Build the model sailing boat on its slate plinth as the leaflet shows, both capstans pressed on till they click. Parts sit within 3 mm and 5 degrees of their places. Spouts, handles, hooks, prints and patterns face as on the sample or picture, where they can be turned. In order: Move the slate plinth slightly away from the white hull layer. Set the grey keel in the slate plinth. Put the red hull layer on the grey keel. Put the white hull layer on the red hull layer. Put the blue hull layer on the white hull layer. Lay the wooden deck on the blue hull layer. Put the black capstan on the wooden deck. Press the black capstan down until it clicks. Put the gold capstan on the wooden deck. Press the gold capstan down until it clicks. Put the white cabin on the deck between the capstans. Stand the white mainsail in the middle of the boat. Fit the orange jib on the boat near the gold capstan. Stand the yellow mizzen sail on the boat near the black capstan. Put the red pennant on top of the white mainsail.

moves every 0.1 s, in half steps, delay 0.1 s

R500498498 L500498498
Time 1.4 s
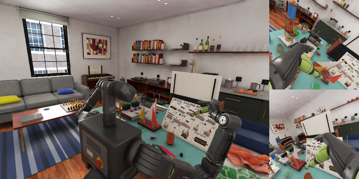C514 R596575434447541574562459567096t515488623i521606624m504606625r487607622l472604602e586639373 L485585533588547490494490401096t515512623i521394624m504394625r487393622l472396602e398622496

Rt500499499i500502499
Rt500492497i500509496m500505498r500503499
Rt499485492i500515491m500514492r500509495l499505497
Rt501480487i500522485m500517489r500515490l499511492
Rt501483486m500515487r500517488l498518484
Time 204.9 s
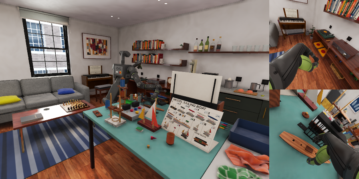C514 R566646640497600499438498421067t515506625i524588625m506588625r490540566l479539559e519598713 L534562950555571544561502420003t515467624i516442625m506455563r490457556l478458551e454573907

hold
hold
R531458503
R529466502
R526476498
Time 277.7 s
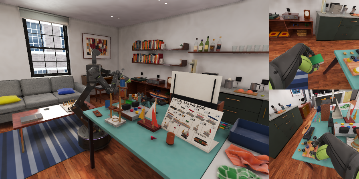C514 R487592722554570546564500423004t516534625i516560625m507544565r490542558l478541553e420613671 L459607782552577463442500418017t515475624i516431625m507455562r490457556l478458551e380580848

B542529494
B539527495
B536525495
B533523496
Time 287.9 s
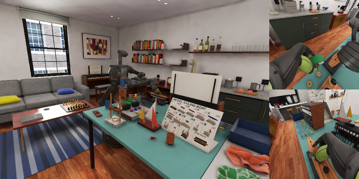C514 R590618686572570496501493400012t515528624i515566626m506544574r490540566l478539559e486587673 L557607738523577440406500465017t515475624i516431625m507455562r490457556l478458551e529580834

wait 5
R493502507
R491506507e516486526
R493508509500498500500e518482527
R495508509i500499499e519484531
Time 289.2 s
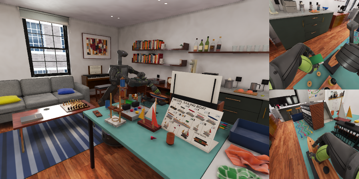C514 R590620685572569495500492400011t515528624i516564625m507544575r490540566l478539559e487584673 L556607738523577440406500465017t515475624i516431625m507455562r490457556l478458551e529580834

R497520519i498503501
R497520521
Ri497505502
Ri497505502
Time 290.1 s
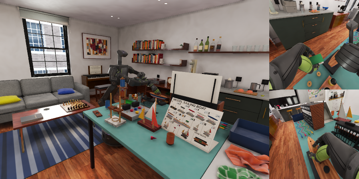C514 R591620686572569495501492400013t515528624i515567626m507544575r490540566l478539559e488583673 L557607738523577440406500465017t515475624i516431625m507455562r490457556l478458551e529580834

R488492504
R490488500i498501500
R490488502502500500500i499499499
Ri501496499
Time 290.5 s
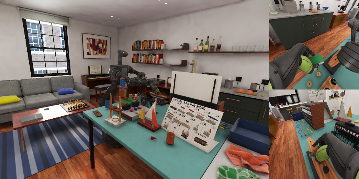C514 R590618685571570496501493400014t515528624i514570627m507544575r490540566l478539559e487582671 L557607738522577440406500465017t515475624i516431625m507455562r490457556l478458551e529580834

hold
hold
Ri500499499
hold
R493490507
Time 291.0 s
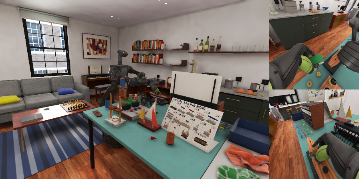C514 R590618685571570496501493400012t515528624i515566626m507544575r490540566l478539559e487582671 L557607738523577440406500465017t515475624i516431625m507455562r490457556l478458551e529580834

R491480505
R486464504500500500500
R479448505
R475446508e511474504
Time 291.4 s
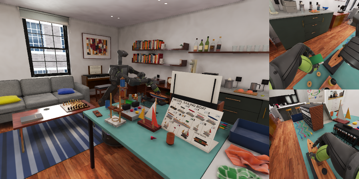C514 R588613685571570495500493400012t515528624i515566625m507544575r490540566l478539559e487581670 L557607738523577440406500465017t515475624i516431625m507455562r490457556l478458551e529580834

R479458507
R484476504
hold
hold
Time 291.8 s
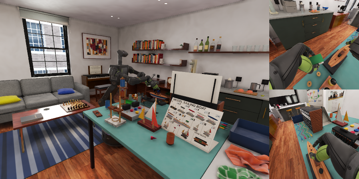C514 R585605686571570496501493400012t515528624i515566625m507544575r490540566l478539559e487577666 L557607738523577440406500465017t515475624i516431625m507455562r490457556l478458551e529580834

hold
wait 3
R494502499
R495502497
hold
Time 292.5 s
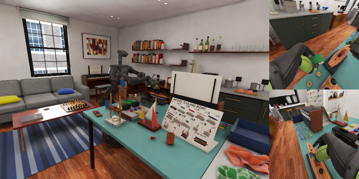C514 R585605686571570496501493400012t515528624i515566625m507544575r490540566l478539559e487577666 L557607738523577440406500465017t515475624i516431625m507455562r490457556l478458551e529580834

hold
R494500501
hold
Re507520531
Re500544540
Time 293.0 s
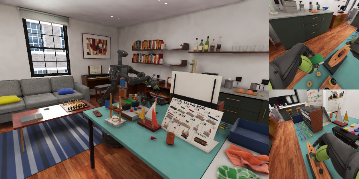C514 R585605686571570496501493400012t515528624i515566625m507544575r490540566l478539559e487577666 L557607738523577440406500465017t515475624i516431625m507455562r490457556l478458551e529580834

Re498552549
R494502503e498546553
Re498540555
Re499536559
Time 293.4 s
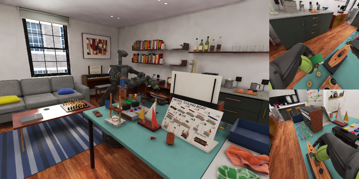C514 R585605686571570496501494400012t515528624i515566625m507544575r490540566l478539559e485588672 L557607738523577440406500465017t515475624i516431625m507455562r490457556l478458551e529580834

Re499528559
Re501522561
Re502518562
Re504510564
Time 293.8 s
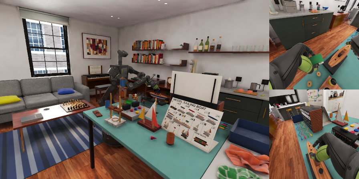C514 R585605686571570496500494400012t515528624i515566625m507544575r490540566l478539559e482599682 L557607738522577440406500465017t515475624i516431625m507455562r490457556l478458551e529580834

R494502501e506500554
Re513486528
hold
hold
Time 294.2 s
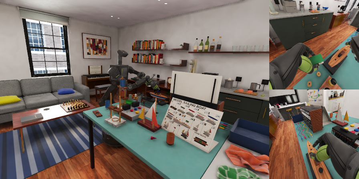C514 R585605686571570496500494400012t515528624i515566625m507544575r490540566l478539559e479604692 L557607738523577440406500465017t515475624i516431625m507455562r490457556l478458551e529580834

R483500495500498498500e514482484
R467502493e502492463 L495502497
R441506485501498496500e486504437 L500502488502498500500
R418510480505496493500e467514420 L508502472504494501500
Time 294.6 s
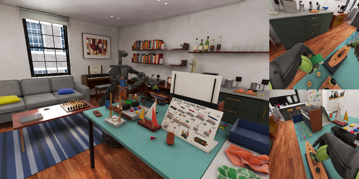C514 R581606685572569497501494400012t515528624i515566625m507544575r490540566l478539559e477606688 L557607738523577440406500465017t515475624i516431625m507455562r490457556l478458551e529580834

R402514479505494491500e446526425 L520506448509490503500
R395518478505494491500e433534444 L533508426510484502500
R393518478505494491500e424536453 L541510413513480504500
R392518480505492491500e417534460 L544510406515480504500
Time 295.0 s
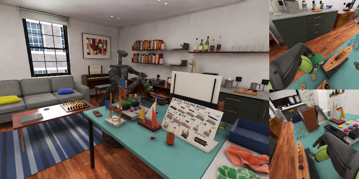C514 R560609680576564502505498400012t515528624i515566625m507544575r490540566l478539559e463614672 L564608725526581447410500456017t515475624i516431625m507455562r490457556l478458551e535583819

R398516481505494491500e417532472 L544510406515480504500
R408514484503494493500 L546510404515478504500
R434512490501496496500 L546510406513478504500
R459508494501498496500 L545510410513480504500
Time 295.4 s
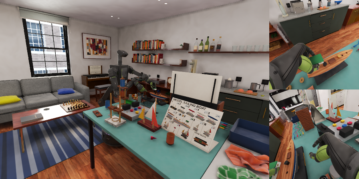C514 R540611677580560508510500400012t515528624i515566625m507544575r490540566l478539559e441622665 L575611705530587461418502442017t515475624i516431625m507455562r490457556l478458551e538582790

R480504499 L541520423512484502500
L528528435509488503500e461470381
L511530464504494501500e473470415
L499526492e485478456
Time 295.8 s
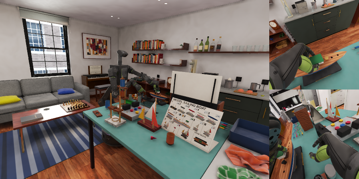C514 R536612675581558509510501401012t515528624i515566625m507544575r490540566l478539559e435623663 L582616688531591472425505434017t515475624i516431625m507455562r490457556l478458551e532578765

L497518507498500498500e488494476
Le488496474
hold
hold
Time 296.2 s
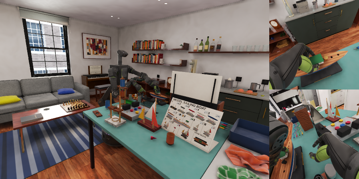C514 R537612676581559509510501401012t515528624i515566625m507544575r490540566l478539559e435623663 L584619689532590472426506433017t515475624i516431625m507455562r490457556l478458551e532575763

L487502496496502501500
L488506498494502499500
L488508500
L488510500498504498500
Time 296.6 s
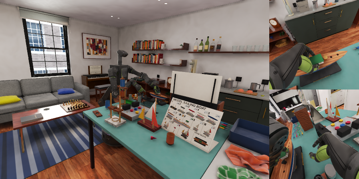C514 R536612676581559509510501401012t515528624i515566625m507544575r490540566l478539559e435623663 L584620689533590470427505432017t515475624i516431625m507455562r490457556l478458551e532576764

L488512500
L488512498
hold
L488500498
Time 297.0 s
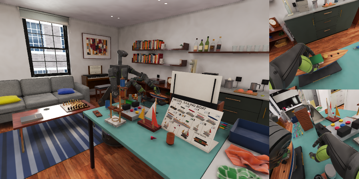C514 R537612676581559509510501401012t515528624i515566625m507544575r490540566l478539559e435623663 L584623689533589470426505433017t515475624i515431625m507455562r490457556l478458551e532577764

hold
hold
L488498500
L488498502
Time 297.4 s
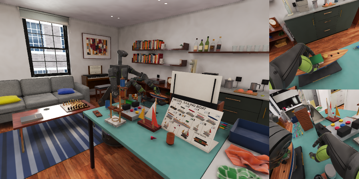C514 R537612676581559509510501401012t515528624i515566625m507544575r490540566l478539559e435623663 L584623689533589470426505433017t515475624i515431625m507455562r490457556l478458551e532577764

hold
L490496500498502500500
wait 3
Rt500496501i500506502m499499504
Rt499484502i499519502m499503520
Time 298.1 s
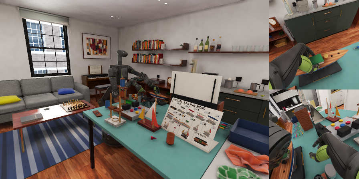C514 R537612676581559509510501401012t515528624i515566625m507544575r490540566l478539559e435623663 L584623689533589470426505433017t515475624i515431625m507455562r490457556l478458551e532577765

Rt500470501i505531501m498523541
Rt500466498i508530498m499555544
Rt501474497i508521497m500553530
Rt500486497i505511497m502536511
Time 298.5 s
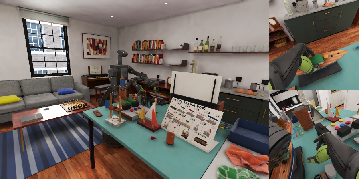C514 R537612676581559509510501401063t515502626i519595627m504564616r490540566l478539559e435623663 L584623689533589470426505433017t515475624i515431625m507455562r490457556l478458551e532577765

Rm502518501
Rm501509499
hold
hold
